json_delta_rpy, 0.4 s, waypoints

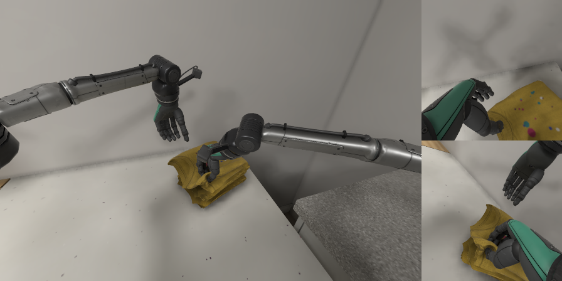R 523 -8 919, -3 6 -100, 81 59 1, 10, tips 16 38 122, 21 61 124, 4 63 124, -12 61 122, -27 63 109. L 641 81 992, -20 -31 -93, -75 -56 35, 59, tips 15 -10 125, 21 -84 126, 4 -84 126, -12 -85 122, -27 -87 109. Base. Head -2 22. Camera 173 -3 1270, 85 -3 -53, -3 -100 1

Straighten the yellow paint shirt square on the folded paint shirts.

{"right": {"position": {"x": 2.2, "y": 1.5, "z": 0.5}, "grip": 0.00, "thumb": {"thumb_x": 0.9, "thumb_y": 15.1, "thumb_z": -4.7}, "index": {"index_x": -0.4, "index_y": -8.6, "index_z": -1.9}, "middle": {"middle_x": 0.0, "middle_y": -5.3, "middle_z": -1.1}, "ring": {"ring_x": 0.0, "ring_y": -2.6, "ring_z": 0.0}, "little": {"little_x": -0.1, "little_y": -2.9, "little_z": 0.0}}, "left": {"position": {"x": 0.1, "y": 0.0, "z": 0.0}, "rotation": {"roll": 0.1, "pitch": -0.1, "yaw": 0.1}, "thumb": {"thumb_x": 0.1, "thumb_y": 0.2, "thumb_z": 0.0}, "index": {"index_x": 0.0, "index_y": 0.1, "index_z": 0.0}, "middle": {"middle_x": 0.0, "middle_y": 0.1, "middle_z": 0.0}, "ring": {"ring_x": 0.0, "ring_y": -0.6, "ring_z": 0.0}, "little": {"little_x": 0.4, "little_y": 0.5, "little_z": 0.0}}, "base": {"forward": 0.1, "left": 0.0, "turn_left": 0.0}}
